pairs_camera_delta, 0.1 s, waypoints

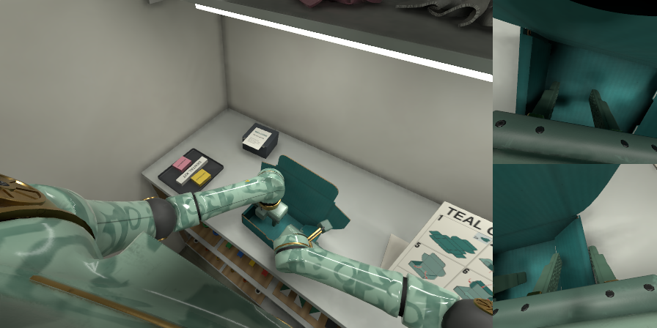R 184 228 662, 41 16 90, 73 53 -42, 44. L 73 182 744, 6 60 80, 75 50 -43, 48. Base. Camera 1551, 0 -65 -76

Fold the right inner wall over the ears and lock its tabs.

R: position x=+4 y=+13 z=+11 rotation rx=-0.4 ry=+0.3 rz=-0.3 grip=-5 | L: position x=-1 y=+8 z=+6 rotation rx=-0.5 ry=+0.4 rz=-0.4 grip=-1 | base forward=+0 left=+0 turn_left=+0.0
